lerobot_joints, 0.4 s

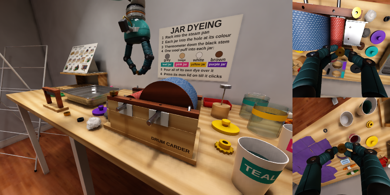R joints 97 66 -66 100 103 -98 -8, 460 -206 1090, 3 1 -100, 42 91 2, 14, tips 0 -16 145, 12 16 146, -12 14 146. L joints 100 68 -77 88 -75 92 135, 507 260 1066, 1 -3 -100, -6 100 -3, 13, tips 0 15 145, 12 -15 146, -12 -15 147. Torso joints 482. Base. Head 30 17. Camera 189 47 1083, 83 47 -30, 50 -87 0
{"right_j1.pos": 97.5, "right_j2.pos": 66.1, "right_j3.pos": -66.0, "right_j4.pos": 100.0, "right_j5.pos": 103.1, "right_j6.pos": -97.9, "right_j7.pos": -8.4, "right_grip.pos": 11, "right_thumb_x.pos": 0.0, "right_thumb_y.pos": -15.7, "right_thumb_z.pos": 145.4, "right_index_x.pos": 11.5, "right_index_y.pos": 16.4, "right_index_z.pos": 145.5, "right_middle_x.pos": -11.5, "right_middle_y.pos": 13.9, "right_middle_z.pos": 146.0, "left_j1.pos": 100.1, "left_j2.pos": 68.0, "left_j3.pos": -77.3, "left_j4.pos": 87.8, "left_j5.pos": -75.0, "left_j6.pos": 91.7, "left_j7.pos": 135.2, "left_grip.pos": 10, "left_thumb_x.pos": 0.0, "left_thumb_y.pos": 14.7, "left_thumb_z.pos": 145.1, "left_index_x.pos": 11.5, "left_index_y.pos": -15.3, "left_index_z.pos": 145.8, "left_middle_x.pos": -11.5, "left_middle_y.pos": -14.7, "left_middle_z.pos": 146.5, "t1.pos": 482.0, "forward.pos": 0.0, "left.pos": 0.0, "turn_left.pos": 0.0, "pan.pos": 29.8, "tilt.pos": 17.2}

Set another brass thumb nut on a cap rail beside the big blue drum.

{"right_j1.pos": 97.5, "right_j2.pos": 66.2, "right_j3.pos": -66.0, "right_j4.pos": 100.1, "right_j5.pos": 103.2, "right_j6.pos": -97.9, "right_j7.pos": -8.4, "right_grip.pos": 0, "right_thumb_x.pos": 0.0, "right_thumb_y.pos": -2.5, "right_thumb_z.pos": 140.2, "right_index_x.pos": 11.5, "right_index_y.pos": 3.3, "right_index_z.pos": 140.5, "right_middle_x.pos": -11.5, "right_middle_y.pos": 6.6, "right_middle_z.pos": 143.6, "left_j1.pos": 96.2, "left_j2.pos": 66.6, "left_j3.pos": -78.7, "left_j4.pos": 81.0, "left_j5.pos": -77.1, "left_j6.pos": 88.2, "left_j7.pos": 134.6, "left_grip.pos": 0, "left_thumb_x.pos": 0.0, "left_thumb_y.pos": -5.7, "left_thumb_z.pos": 135.2, "left_index_x.pos": 11.5, "left_index_y.pos": -0.8, "left_index_z.pos": 139.8, "left_middle_x.pos": -11.5, "left_middle_y.pos": 1.0, "left_middle_z.pos": 139.7, "t1.pos": 482.1, "forward.pos": 0.0, "left.pos": 0.1, "turn_left.pos": 0.0, "pan.pos": 29.7, "tilt.pos": 17.2}
